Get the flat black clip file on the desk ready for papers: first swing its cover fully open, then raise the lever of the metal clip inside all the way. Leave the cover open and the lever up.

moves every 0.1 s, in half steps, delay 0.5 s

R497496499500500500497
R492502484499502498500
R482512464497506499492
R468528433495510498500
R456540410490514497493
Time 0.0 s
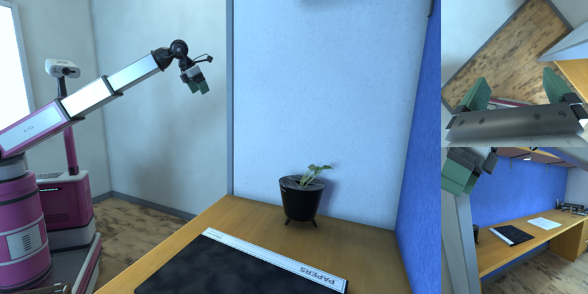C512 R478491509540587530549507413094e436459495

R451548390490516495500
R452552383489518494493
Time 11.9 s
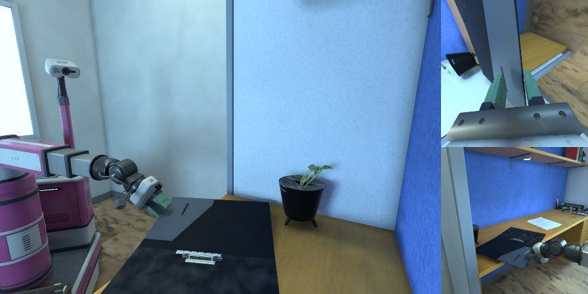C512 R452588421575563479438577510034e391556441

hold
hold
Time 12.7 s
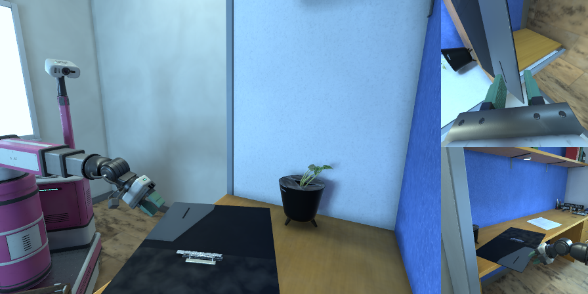C512 R448587422575564482436577509034e388555440

R555450498501502497500
R599474496500504496488
R631490494500506494500
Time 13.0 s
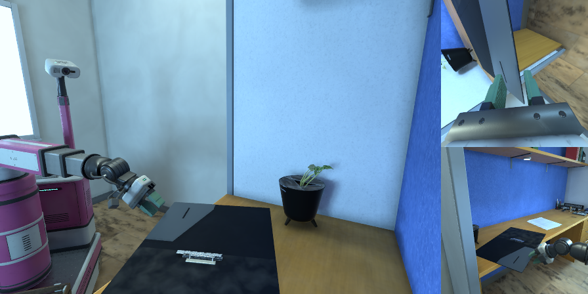C512 R448587422575564482436577509034e388555440

R637498494502506493495
R639500493502506493500
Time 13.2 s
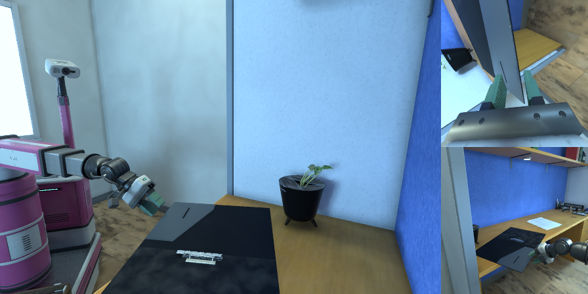C512 R448584422575564482436577509034e389551440

R638502496500504494494
R638502496500504494500
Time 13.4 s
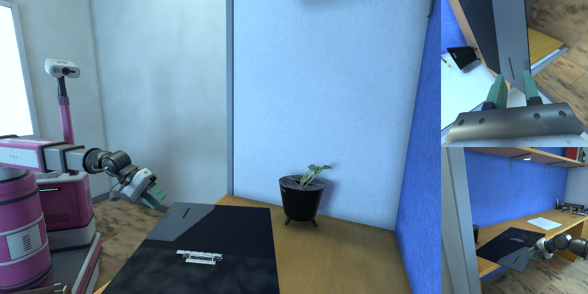C512 R455580422575563482437577510022e398549440

R635502495500506494496
R637502494502506493500
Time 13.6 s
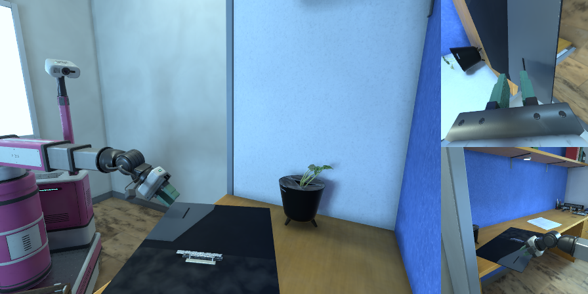C512 R468580422576562480439578511017e411550440

R635502495502504493495
R632504492502504493500
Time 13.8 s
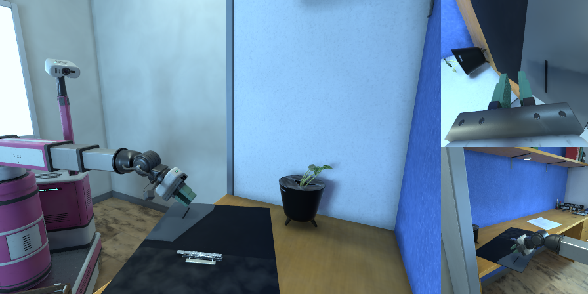C512 R483580421577560479441580513011e425551439

R623504491500504494500
R606508487
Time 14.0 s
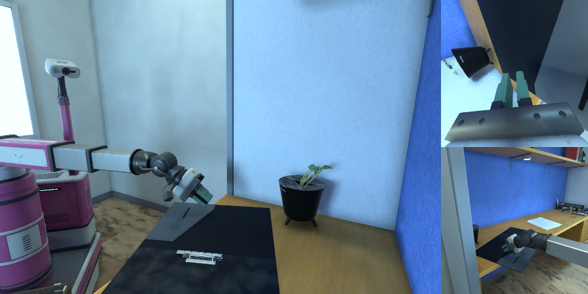C512 R497581421578559478443581514004e438552439

R585510482
R565508479
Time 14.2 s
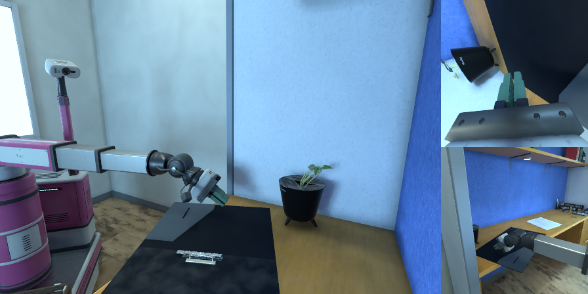C512 R511581420579557476445582515000e452553439

R548506481
R535502486
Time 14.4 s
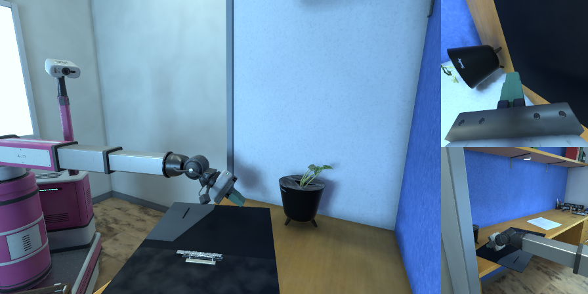C512 R524582420579555475447583516000e464555439

R528498489
R524496491
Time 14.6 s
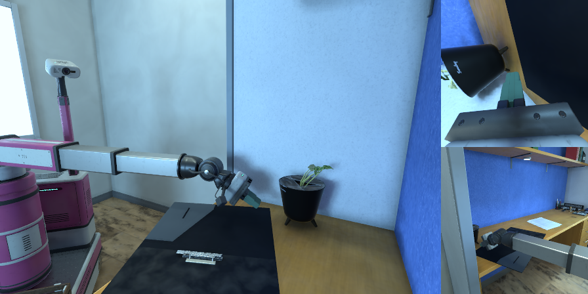C512 R535583418580555475448584516000e474556437

R524496491
R524498491
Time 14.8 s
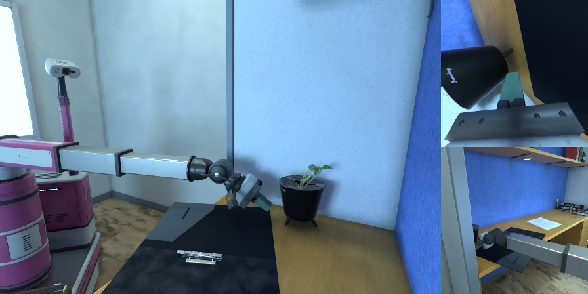C512 R541584416580555475448584516000e479557435

R524496491
R526496490
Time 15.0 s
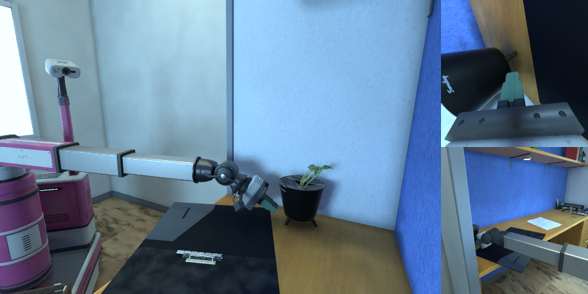C512 R545585415580555475448584516000e482557434

R524496491
R517496493
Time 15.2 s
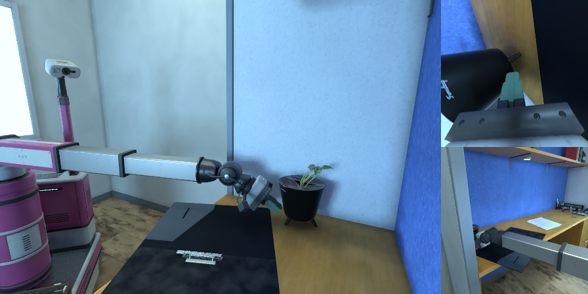C512 R547585414580555475448584516000e485557434

hold
hold
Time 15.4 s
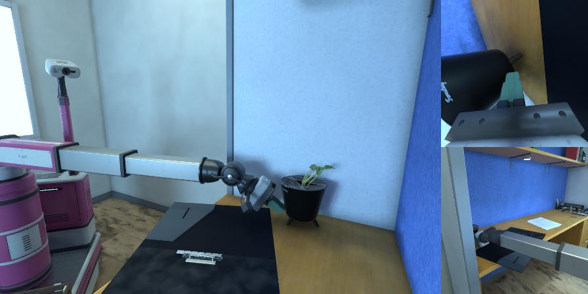C512 R550585414580555475448584516000e487557433

hold
R505498496
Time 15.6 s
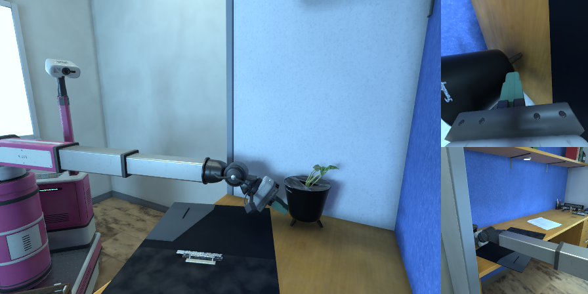C512 R552585413580555475448584516000e490557432

R512498491
R517496489
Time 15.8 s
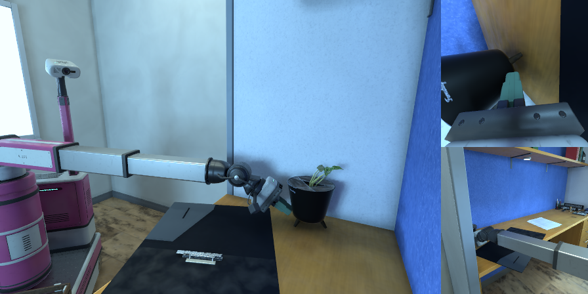C512 R554585412580555475448584516000e491557432

R517496489
hold
